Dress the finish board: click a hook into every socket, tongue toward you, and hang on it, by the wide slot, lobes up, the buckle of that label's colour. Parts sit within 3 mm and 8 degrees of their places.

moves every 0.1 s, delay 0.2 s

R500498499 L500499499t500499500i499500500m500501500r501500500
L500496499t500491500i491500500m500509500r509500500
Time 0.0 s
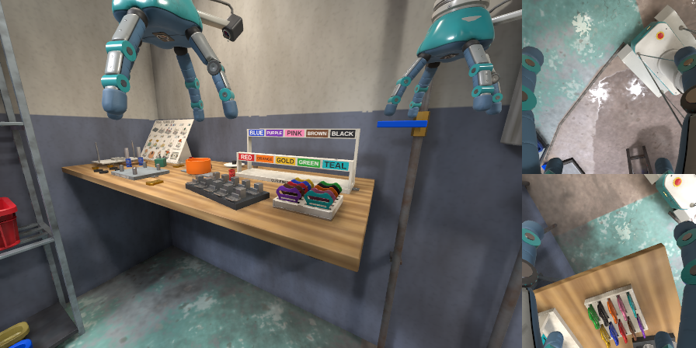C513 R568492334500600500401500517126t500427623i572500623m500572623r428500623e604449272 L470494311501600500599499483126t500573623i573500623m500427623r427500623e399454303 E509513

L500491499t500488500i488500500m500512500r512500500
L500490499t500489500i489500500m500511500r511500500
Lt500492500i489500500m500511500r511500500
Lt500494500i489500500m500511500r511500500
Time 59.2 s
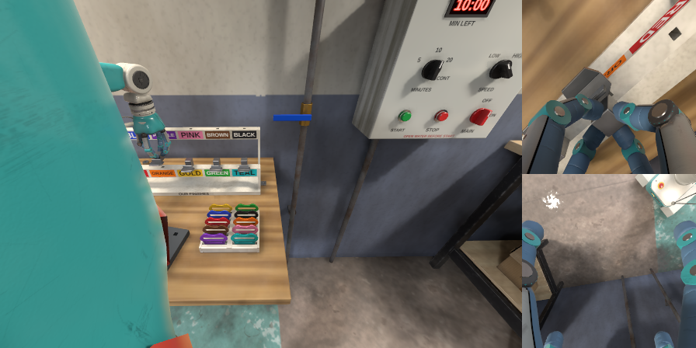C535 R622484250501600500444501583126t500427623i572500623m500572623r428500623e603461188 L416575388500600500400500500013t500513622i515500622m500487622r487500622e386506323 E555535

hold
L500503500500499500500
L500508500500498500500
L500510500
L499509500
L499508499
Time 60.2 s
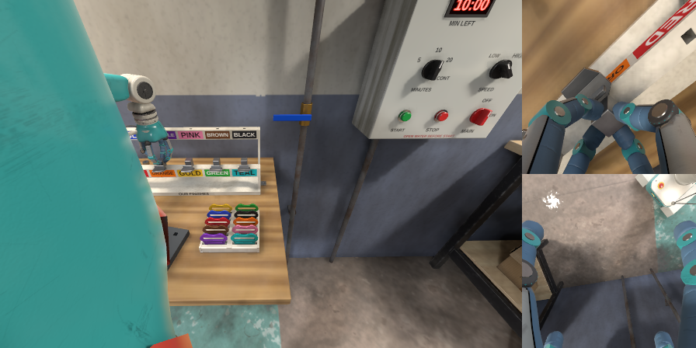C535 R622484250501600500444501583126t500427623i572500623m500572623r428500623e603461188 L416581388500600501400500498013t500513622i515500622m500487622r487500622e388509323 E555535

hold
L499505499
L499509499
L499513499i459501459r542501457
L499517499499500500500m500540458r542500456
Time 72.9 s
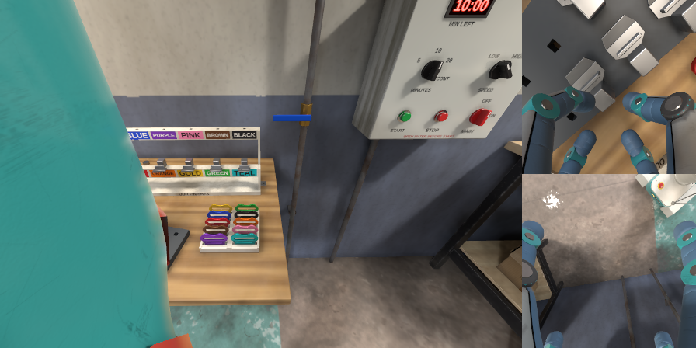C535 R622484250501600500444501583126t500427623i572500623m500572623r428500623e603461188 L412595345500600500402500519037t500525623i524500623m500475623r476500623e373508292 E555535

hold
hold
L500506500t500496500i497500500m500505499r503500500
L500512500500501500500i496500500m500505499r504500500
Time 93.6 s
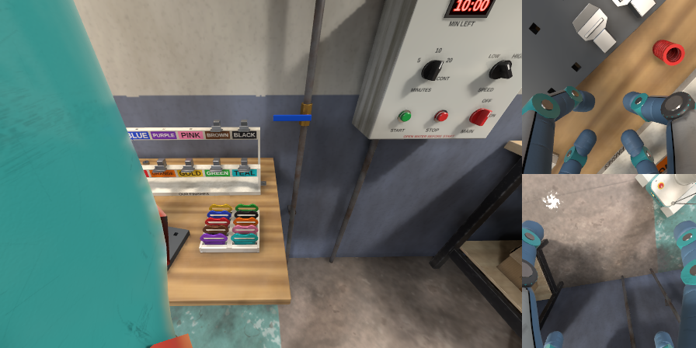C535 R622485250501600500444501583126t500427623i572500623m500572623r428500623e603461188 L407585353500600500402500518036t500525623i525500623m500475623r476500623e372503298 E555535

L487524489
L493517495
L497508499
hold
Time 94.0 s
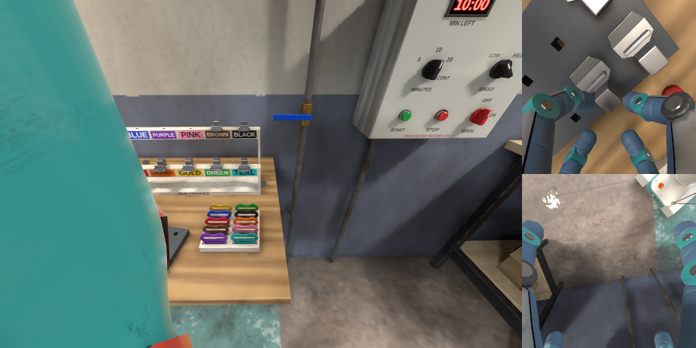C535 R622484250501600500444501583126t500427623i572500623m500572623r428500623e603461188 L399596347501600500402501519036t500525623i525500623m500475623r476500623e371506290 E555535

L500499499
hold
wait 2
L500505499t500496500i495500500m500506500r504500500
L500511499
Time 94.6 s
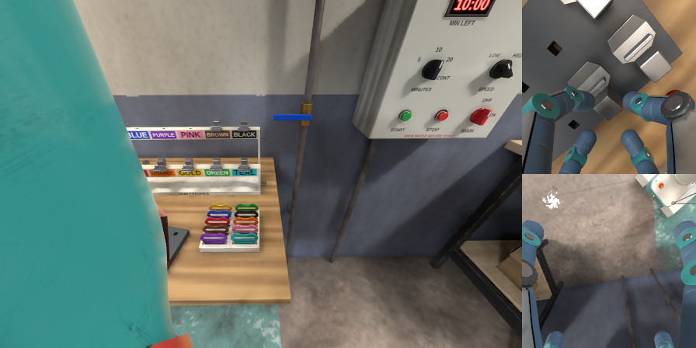C535 R622484250501600500444501583126t500427623i572500623m500572623r428500623e603461188 L398598347500600500402500519036t500525623i525500623m500475623r476500623e372508289 E555535

L500511499t500496500i495500500m500506499r504500500
L500508500t500496500i495500500m500506499r504500500
Lt500496500i495500500m500505500r504500500
L500500500t500496500i495500500m500504500r504500500
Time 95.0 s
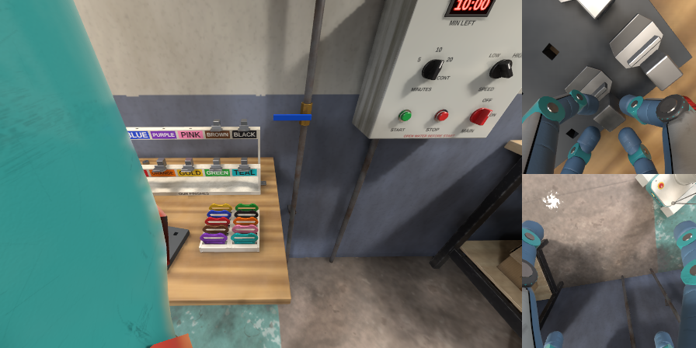C535 R622484250501600500444501583126t500427623i572500623m500572623r428500623e603461188 L399602346500600500402500519026t500521623i520500623m500481623r479500623e373510290 E555535

Lt500496500i495500500m500505500r504500500
Lt500496500i495500500m500505500r504500500
Lt500499499i498500499m500502499r501500499
Lt500486492i479500487m500521487r520500488
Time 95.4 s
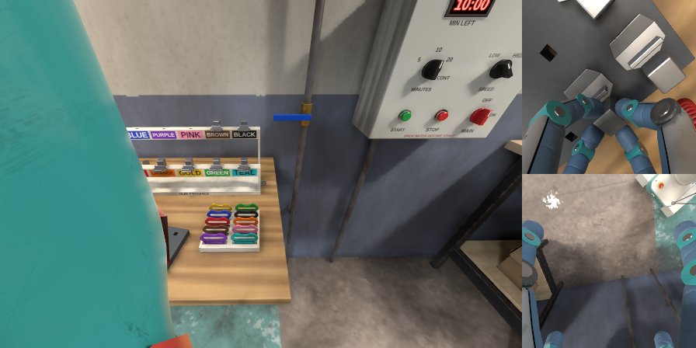C535 R622484250501600500444501583126t500427623i572500623m500572623r428500623e603461188 L398603346500600500402500519018t500517623i516500623m500485623r483500623e373511290 E555535

Lt500474481i464500469m500536469r536500471
Lt500468472i458500455m500542455r542500457
L500497500t500469474i459500457m500541457r541500459
L500490500
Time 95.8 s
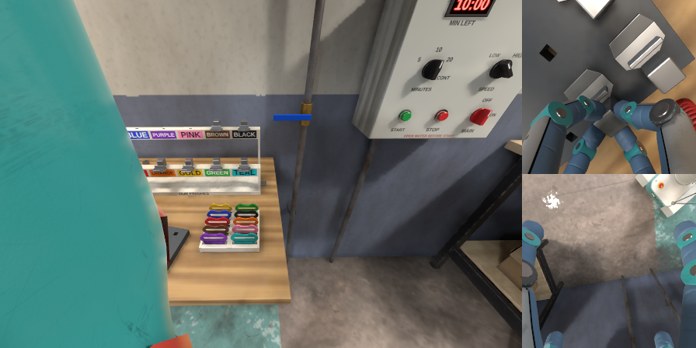C535 R622484250501600500444501583126t500427623i572500623m500572623r428500623e603461188 L398603346500600500402500519014t500514622i513500622m500487622r485500622e374510290 E555535

L500481500
L501469502
L505458506
L511456515
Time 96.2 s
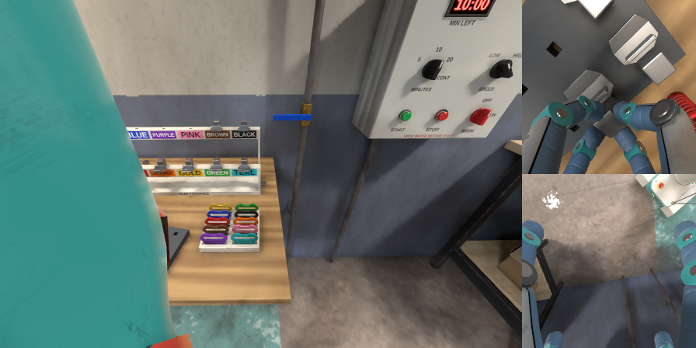C535 R622484250501600500444501583126t500427623i572500623m500572623r428500623e603461188 L399597346500600500402500519013t500514621i513500622m500488622r486500621e372508290 E555535

L517458524500499500500
L522463531500497500500e505495527
L525468536500496500500
L526470538500495500500
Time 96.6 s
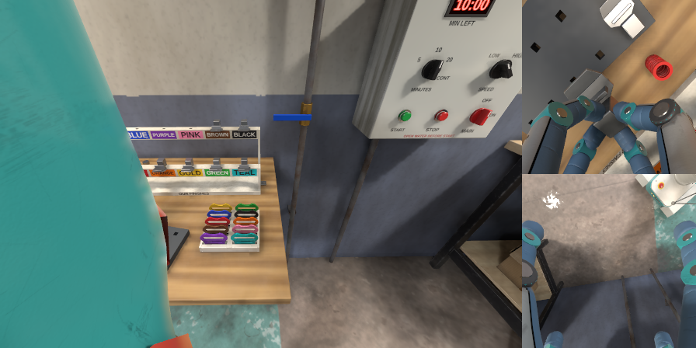C535 R622484250501600500444501583126t500427623i572500623m500572623r428500623e603461188 L404579354500600500402500518013t500514621i513500622m500488622r486500621e369499295 E555535

L526471537500495500500
L526470537500494499500
L526470537500494499500
L526471537500495500500
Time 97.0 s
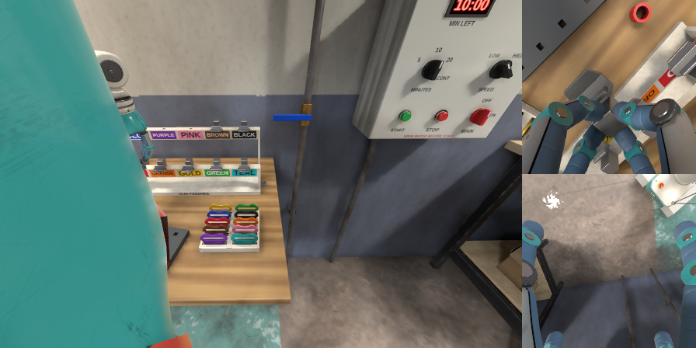C535 R622484250501600500444501583126t500427623i572500623m500572623r428500623e603461188 L414568368500600500401500512013t500514621i513500622m500488622r486500621e374499310 E555535

L526471538500495500500
L526474540501495500500
L525479541501496500500
L523487541
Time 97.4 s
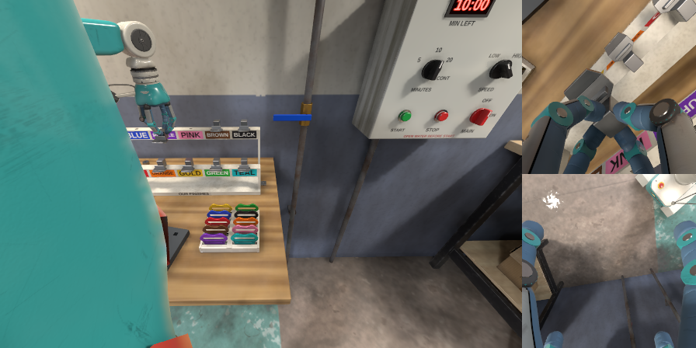C535 R622484250501600500444501583126t500427623i572500623m500572623r428500623e603461188 L428554387500600500400500503013t500514621i513500622m500488622r486500621e384496326 E555535

L519494538500499500500
L513498529
L508500518
L503500508
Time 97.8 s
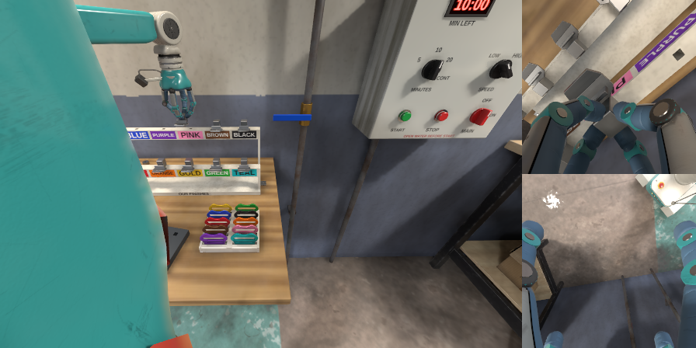C535 R622484250501600500444501583126t500427623i572500623m500572623r428500623e603461187 L437550404500600500400500499013t500514621i513500622m500488622r486500621e398494341 E555535

L500499502
hold
hold
L501504499
L501509499500499500500
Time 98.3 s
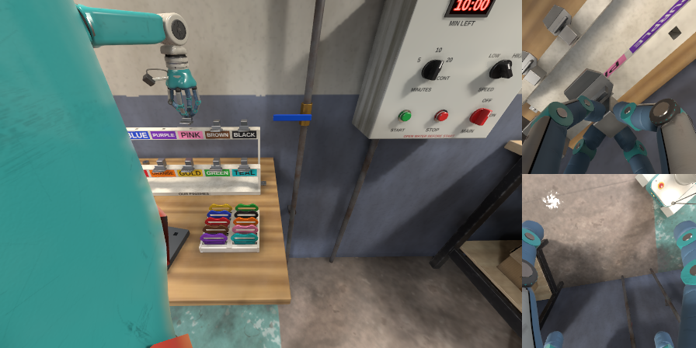C535 R622484250501600500444501583126t500427623i572500623m500572623r428500623e603461188 L439550408500600500400500500013t500514621i513500622m500488622r486500621e404494344 E555535

L500510499
L500509499
L499508500
L499507500
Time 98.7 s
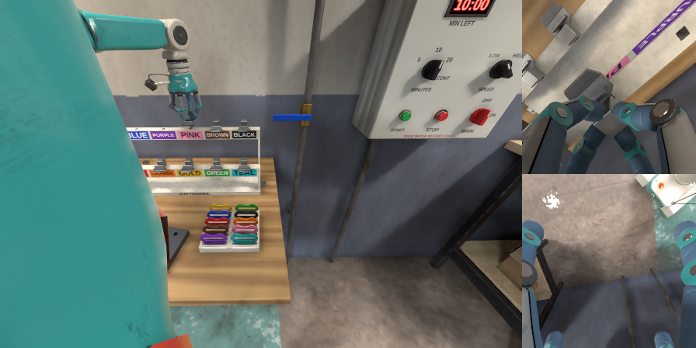C535 R622484250501600500444501583126t500427623i572500623m500572623r428500623e603461188 L439554408500600500400500499013t500514621i513500622m500488622r486500621e404496344 E555535

L500505499t500470476i460500459m500541456
hold
hold
hold
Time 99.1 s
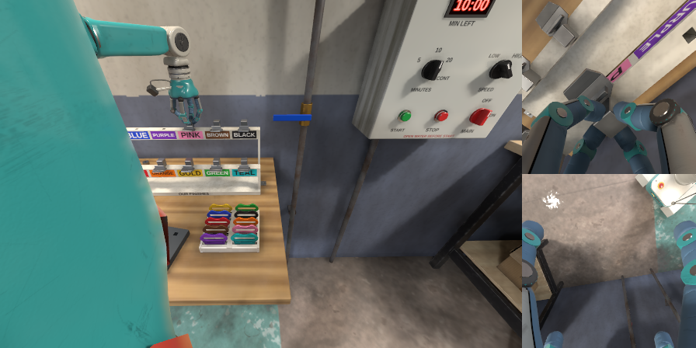C535 R622484250501600500444501583126t500427623i572500623m500572623r428500623e603461188 L439556408500600500400500499013t500514621i513500622m500488622r486500621e405498344 E555535

L500505500
L500508500
L499512500
L499516500
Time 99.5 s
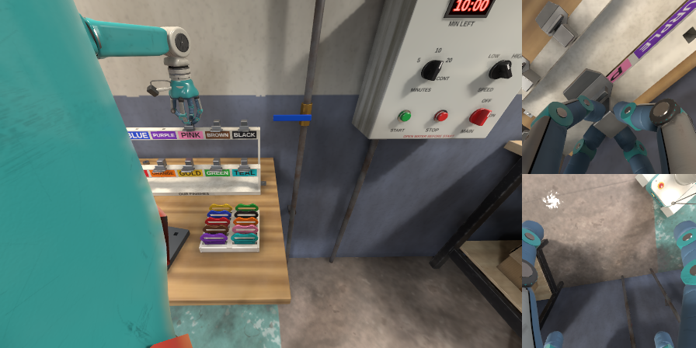C535 R622484250501600500444501583126t500427623i572500623m500572623r428500623e603461188 L439557408500600500400500499013t500514621i513500622m500488622r486500621e405498344 E555535

Lt500469474i459500458m500540458
hold
L500509500
L500503500
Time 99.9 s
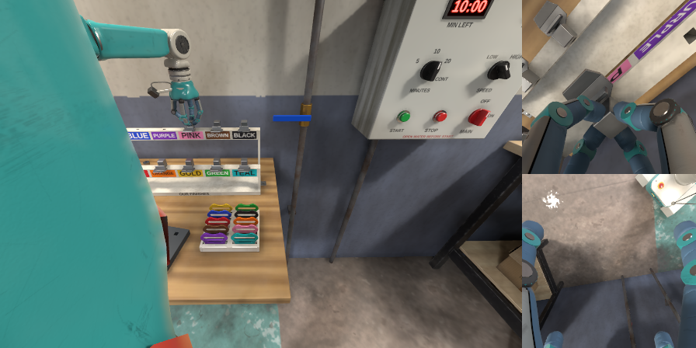C535 R622485250501600500444500583126t500427623i572500623m500572623r428500623e603461189 L439557409500600501400500499013t500514621i513500621m500488621r486500621e405498345 E555535

L500499500
L500495500
hold
hold
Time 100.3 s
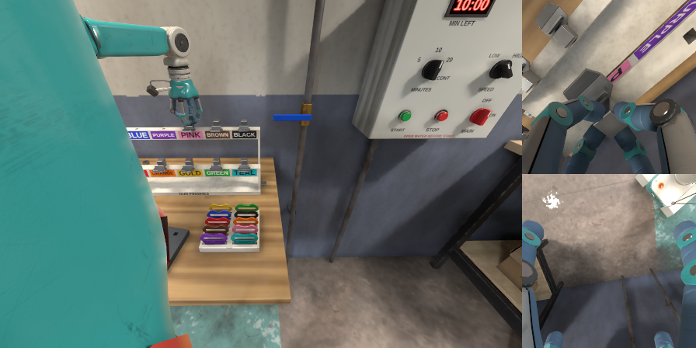C535 R622484250501600500444501583126t500427623i572500623m500572623r428500623e603461188 L439557408500600500400500499013t500514621i513500621m500488621r486500621e405498344 E555535

hold
L500497500t500483490i474500483m500525483r525500484
L499499500t500501500i499500500m500501500r501500500
Lt500501500i501500500m500499500r499500500
L499498500t500502500i502500500m500498500r498500500
L499491500t500503499i502500499m500497499r497500499
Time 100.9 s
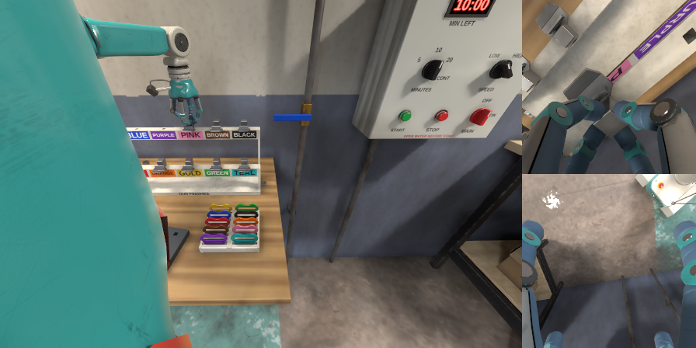C535 R622484250501600500444501583126t500427623i572500623m500572623r428500623e603461188 L439557408500600500400500499015t500515622i514500622m500487622r485500622e405498344 E555535

L499484498t500506500i507500500m500492500r494500500
L500483489t500507501i509500500m500491501r494500501
L500486479i507500501m500493501r495500501
L495494467500501500500r497500501
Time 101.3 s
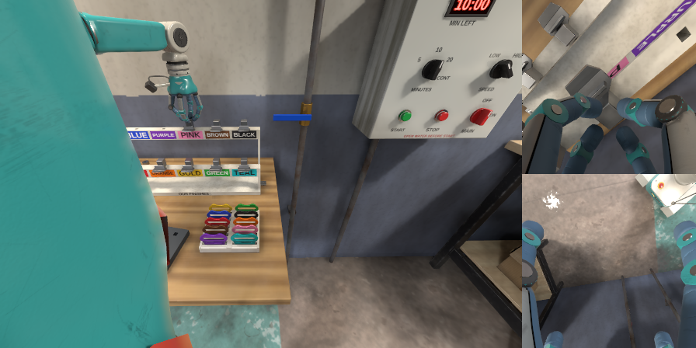C535 R622484250501600500444501583126t500427623i572500623m500572623r428500623e603461187 L439553408500600500400500499023t500519622i518500622m500483622r481500622e404496344 E555535

L489502459500502500500
L481511457500502499500m500499500
L473517460499503499500r499500500
L468521462499504500500
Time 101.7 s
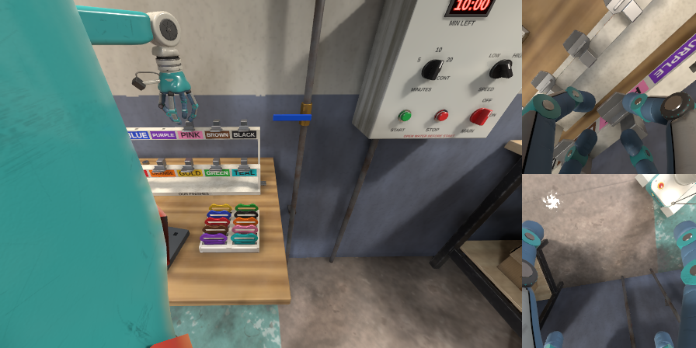C535 R622484250501600499444501583126t500427623i572500623m500572623r428500623e603461188 L437550397499600501400499500035t500524623i524500623m500476623r477500623e393494336 E555535

L467522463500504500500
L466522463500504500500
L466522464500504500500
L467522464500504500500
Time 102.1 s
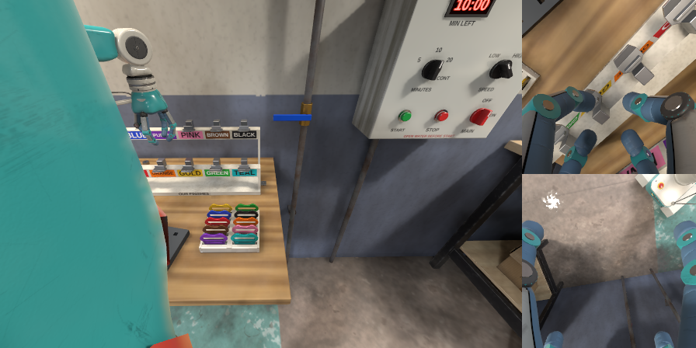C535 R622484250501600499444501583126t500427623i572500623m500572623r428500623e603461188 L424560378500600500400500505036t500524623i524500623m500475623r476500623e380496321 E555535

L467522464499504501500
L467522464499504501500
L467522464500504500500e491509456
L466521463500504500500e497522448
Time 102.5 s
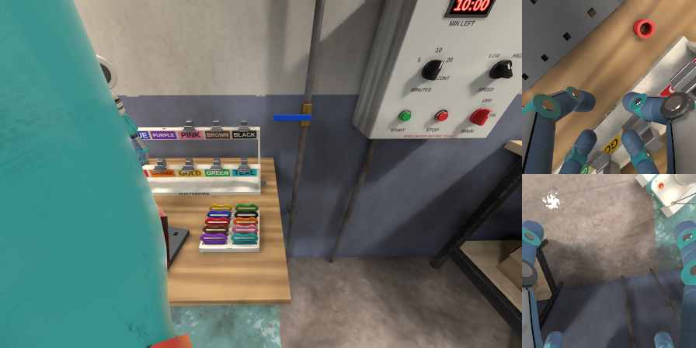C535 R622484250501600500444501583126t500427623i572500623m500572623r428500623e603461188 L409570362500600500401500511036t500524623i524500623m500475623r476500623e371496303 E555535

L466521464500504500500e504528447
L467524464500503500500e508524451
L469527466500502501500e511521457
L474530471500502501500e511517469
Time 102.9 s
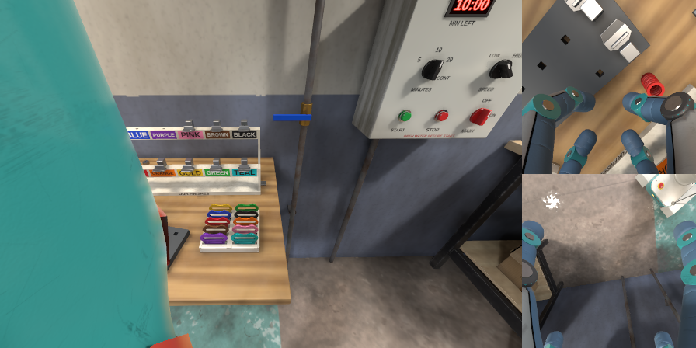C535 R622484250501600500444501583126t500427623i572500623m500572623r428500623e603461188 L394580347501600500402500517036t500524623i524500623m500475623r476500623e369504282 E555535

L480530478e509512482
L487525487
L494517493
L498508497
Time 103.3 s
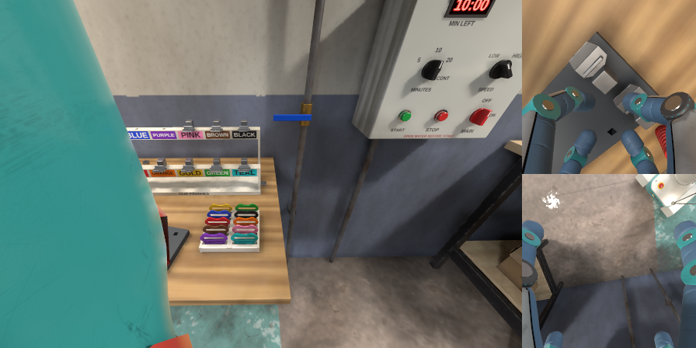C535 R622484250501600500444501583126t500427623i572500623m500572623r428500623e603461188 L383593334500600500402500520036t500524623i524500623m500475623r476500623e373511268 E555535

hold
hold
hold
L500506500t500496500i495500500m500505500r505500500
L500513500
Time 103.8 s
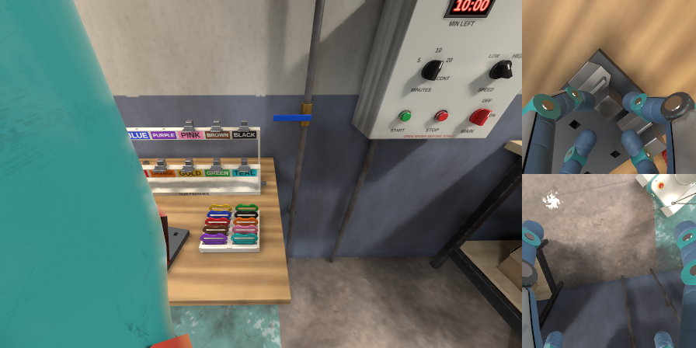C535 R622485250501600500444501583126t500427623i572500623m500572623r428500623e603461188 L381598332500600500402500520036t500524623i524500623m500475623r476500623e374513267 E555535

L501513499t500496500i495500500m500505500
L500508499t500496500i495500500m500505500r505500500
L500503500t500496500i495500500m500505500r505500500
Lt500496500i495500500m500505500r505500500
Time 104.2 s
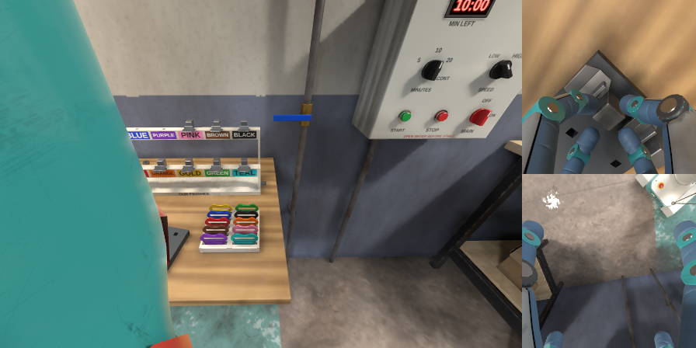C535 R622485250501600500444501583126t500427623i572500623m500572623r428500623e603461188 L382603332500600500402500520028t500521623i520500623m500480623r480500623e376515268 E555535

L500500500t500496500i495500500m500505500r505500500
Lt500499500m500505500r503500500
Li498500499m500502499r501500499
Lt500486493i478500488m500520488r521500488
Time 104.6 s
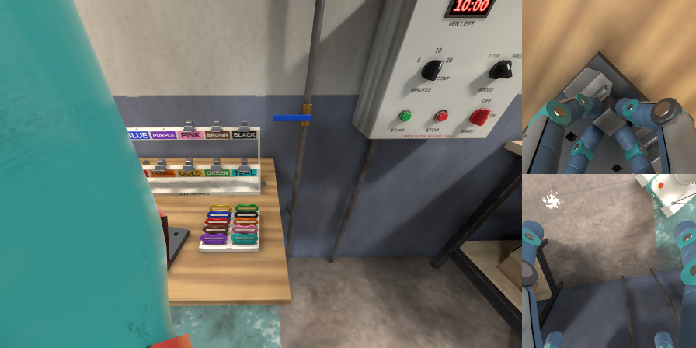C535 R622484250501600500444501583126t500427623i572500623m500572623r428500623e603461188 L382604332500600500402500520018t500516623i516500624m500485623r484500624e376515268 E555535

Lt500473481i463500469m500535470r537500470
Lt500467472i457500454m500542455r543500455
L500498500m500541456
L500491500t500469474i458500456m500541457r542500456
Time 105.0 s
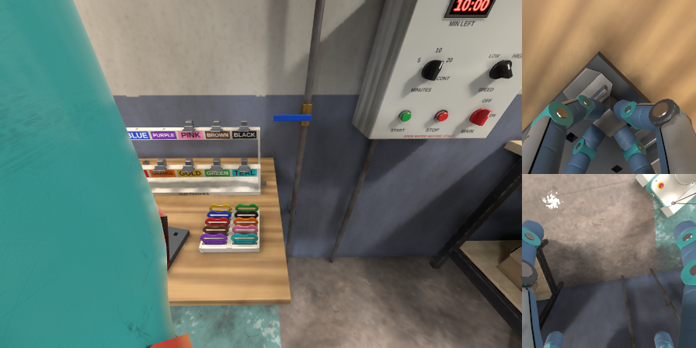C535 R622484250501600500444501583126t500427623i572500623m500572623r428500623e603461188 L382604332500600500402500520014t500514622i514500623m500488622r486500623e376515268 E555535

L499481500
L501469503
L503460506e495490496
L507457516e499499502
